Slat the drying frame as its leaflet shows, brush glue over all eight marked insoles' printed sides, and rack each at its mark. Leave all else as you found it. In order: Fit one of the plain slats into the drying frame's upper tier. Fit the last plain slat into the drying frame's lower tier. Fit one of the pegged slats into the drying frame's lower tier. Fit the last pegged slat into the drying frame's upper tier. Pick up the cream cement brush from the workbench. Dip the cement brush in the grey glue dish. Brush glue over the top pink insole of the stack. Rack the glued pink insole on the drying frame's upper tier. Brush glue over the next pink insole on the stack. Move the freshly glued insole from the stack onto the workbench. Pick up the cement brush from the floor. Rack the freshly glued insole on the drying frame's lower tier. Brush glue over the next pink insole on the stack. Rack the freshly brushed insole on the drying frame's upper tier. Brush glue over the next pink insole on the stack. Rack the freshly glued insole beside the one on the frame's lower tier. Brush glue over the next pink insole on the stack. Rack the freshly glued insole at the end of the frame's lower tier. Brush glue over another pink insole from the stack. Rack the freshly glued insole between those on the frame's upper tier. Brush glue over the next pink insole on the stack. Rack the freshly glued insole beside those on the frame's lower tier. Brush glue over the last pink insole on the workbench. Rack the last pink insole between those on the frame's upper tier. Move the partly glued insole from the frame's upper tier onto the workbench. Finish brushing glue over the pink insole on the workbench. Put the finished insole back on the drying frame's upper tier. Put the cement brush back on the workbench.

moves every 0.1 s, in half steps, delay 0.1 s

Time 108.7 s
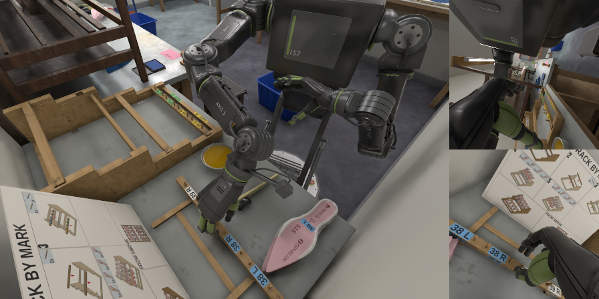C548 R494631307500600500422500438028t515525624i523569626m506568626r490540566l478539559e484572393 L543599382426564518518546413096t515512623i521394624m504394625r487393622l472396602e622633373

hold
R499498504
hold
hold
hold
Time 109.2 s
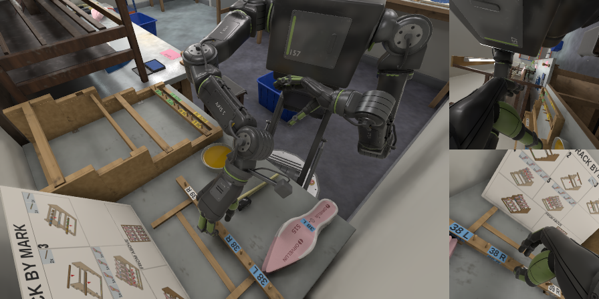C548 R494631307500600500422500438028t515525624i523569626m506568626r490540566l478539559e483572393 L543599382426564518518546413096t515512623i521394624m504394625r487393622l472396602e622633373

hold
hold
hold
hold
hold
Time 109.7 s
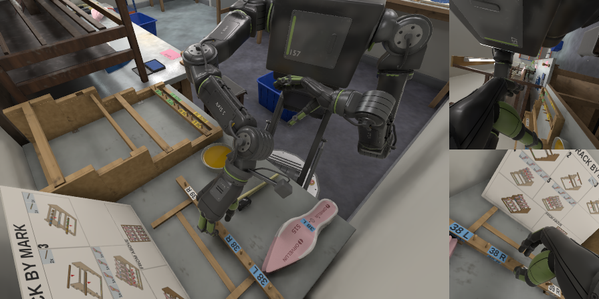C548 R494631307500600500422500438028t515525624i523569626m506568626r490540566l478539559e483572393 L543599382426564518518546413096t515512623i521394624m504394625r487393622l472396602e622633373

hold
hold
hold
hold
hold
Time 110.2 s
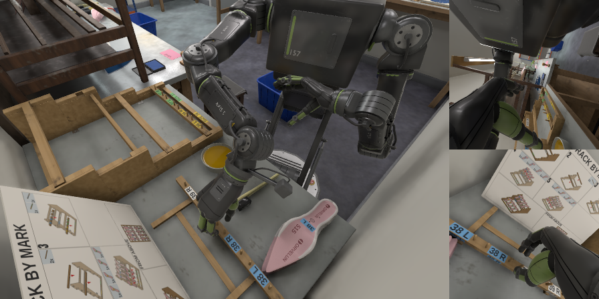C548 R494631307500600500422500438028t515525624i523569626m506568626r490540566l478539559e483572393 L543599382426564518518546413096t515512623i521394624m504394625r487393622l472396602e622633373

hold
hold
hold
hold
hold
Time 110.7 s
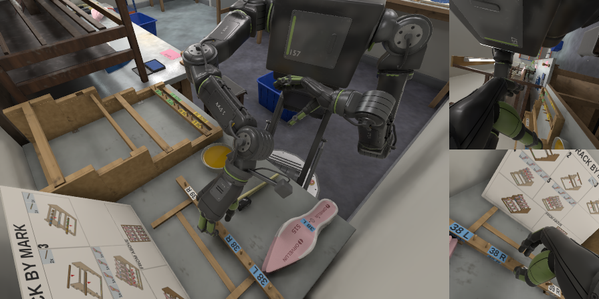C548 R494631307500600500422500438028t515525624i523569626m506568626r490540566l478539559e483572393 L543599382426564518518546413096t515512623i521394624m504394625r487393622l472396602e622633373

hold
hold
hold
hold
hold
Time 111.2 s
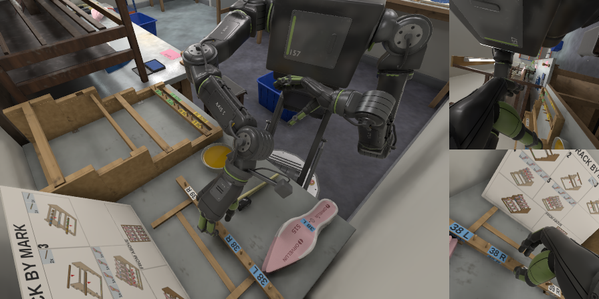C548 R494631307500600500422500438028t515525624i523569626m506568626r490540566l478539559e483572393 L543599382426564518518546413096t515512623i521394624m504394625r487393622l472396602e622633373

hold
hold
hold
hold
hold
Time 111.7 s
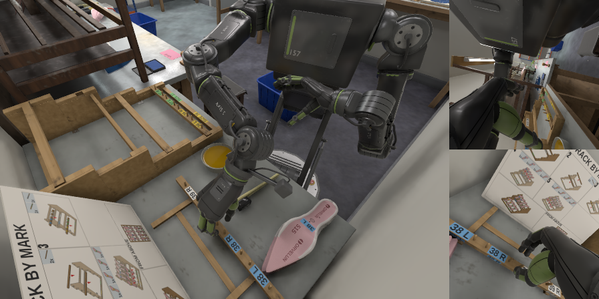C548 R494631307500600500422500438028t515525624i523569626m506568626r490540566l478539559e483572393 L543599382426564518518546413096t515512623i521394624m504394625r487393622l472396602e622633373

hold
hold
hold
hold
hold
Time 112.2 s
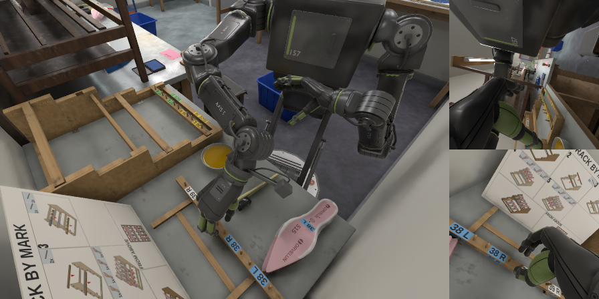C548 R494631307500600500422500438028t515525624i523569626m506568626r490540566l478539559e483572393 L543599382426564518518546413096t515512623i521394624m504394625r487393622l472396602e622633373

R499514502
R499530502
R499538502
R497536500
R496530499
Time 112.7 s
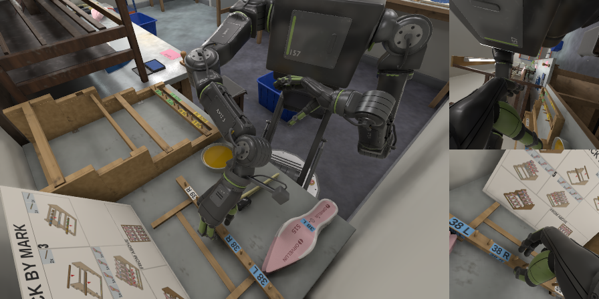C548 R494639307500600500422500438028t515525624i523569626m506568626r490540566l478539559e485577393 L543599382426564518518546413096t515512623i521394624m504394625r487393622l472396602e622633373

R494518500
R497508500
hold
hold
hold
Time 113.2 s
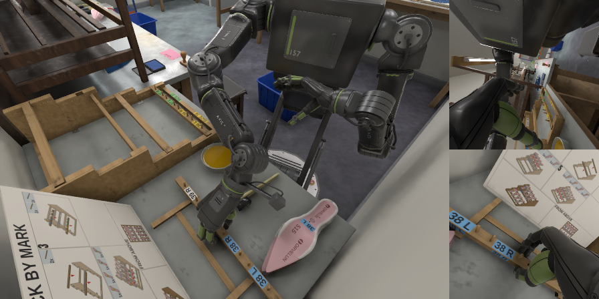C548 R493642306500600500422500438029t515525624i523569626m506568626r490540566l478539559e486578393 L543599382426564518518546413096t515512623i521394624m504394625r487393622l472396602e622633373

Rt500504500i498496500m498496500
Rt501513501
Rt500511501
Rt500514500
Rt501521495i499498499m500499499
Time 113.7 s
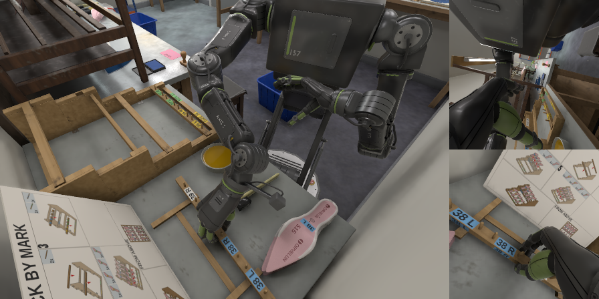C548 R493642306500600500422500438019t515532626i521566626m504566626r490540566l478539559e486578393 L543599382426564518518546413096t515512623i521394624m504394625r487393622l472396602e622633373

Rt502523493i499496499m500498498
Rt500516495i499493498m500496497
Rt498510497i499488497m500491496
Rt497504498i499487497m500488496
Rt496500498
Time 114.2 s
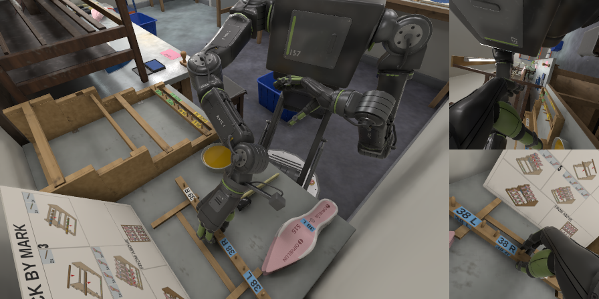C548 R493642306500600500422500438017t514535626i520567626m504567625r490540566l478539559e486578393 L543599382426564518518546413096t515512623i521394624m504394625r487393622l472396602e622633373

hold
hold
Rt500512497m501503501
R500492503t501521495m501507503
R500470503t502525493m502509504
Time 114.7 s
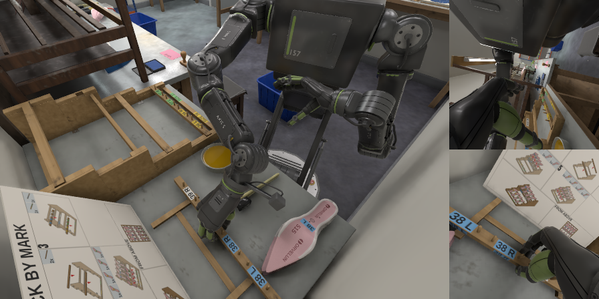C548 R493642306500600500422500438018t512531625i520563625m504565625r490540566l478539559e486578393 L543599382426564518518546413096t515512623i521394624m504394625r487393622l472396602e622633373

R499442502t503525492m501507503e489468501
R494416500t505525492m500501501e486454501
R486398498500498500500t506523492m499494498e486450501
R480392496e489448501
R476398497500496500500e489450504
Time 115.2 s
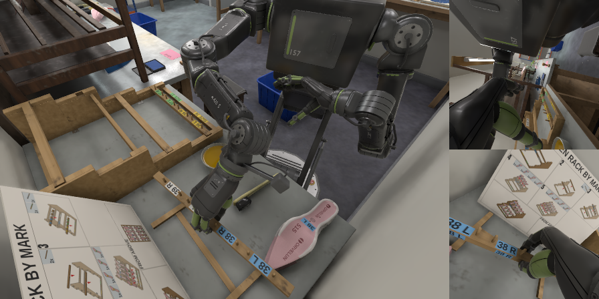C548 R490620305500600500422500437017t511540624i520570626m504573628r490540566l478539559e482566393 L543599382425564518518546413096t515512623i521394624m504394625r487393622l472396602e623633374

R462408510501496498500t502498500e478454513 Le498502499
R448422526503498497500t502497499e465462525
R435456550504498495500t502495499e448480542
R427482566504498493500t503499499e433496561
R420498573507500492500t504510498i500492498e435506568
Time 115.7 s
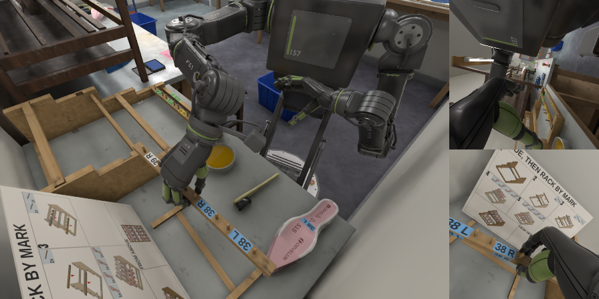C548 R475604314503600503424504435020t512529625i520562625m504566626r490540566l478539559e470559403 L543599382426564518518546413096t515512623i521394624m504394625r487393622l472396602e622634373

R421496572505500494500t506520495e442500569
R424498572505500494500
R426496573505500494500
R426498573507500492500t503515496i500489497m500498500
R424498572505500491500t502513496i500487496m500498499
